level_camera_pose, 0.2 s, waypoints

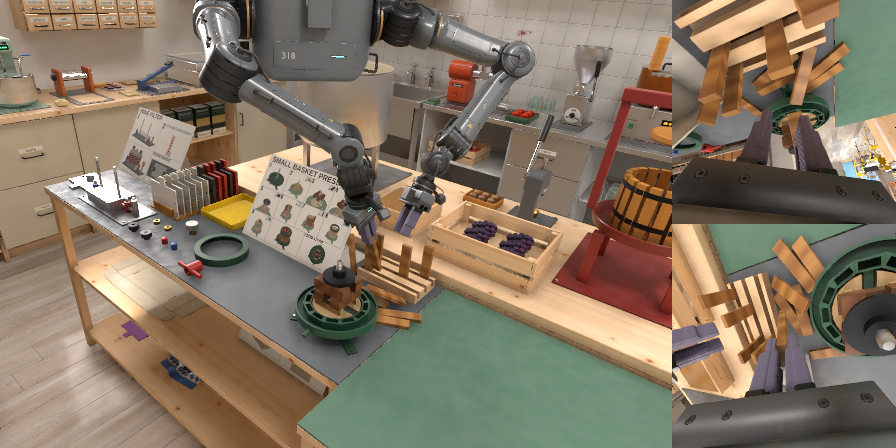R 119 581 1052, 27 93 26, -63 38 -68, 11. L 224 618 1169, -39 84 -37, 38 -22 -90, 30. Base. Camera 817, 3 46 89, 100 -5 0
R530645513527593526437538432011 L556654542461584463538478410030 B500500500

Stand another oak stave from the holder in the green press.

R526647512510599510435514425006 L552655545471592472506473404030
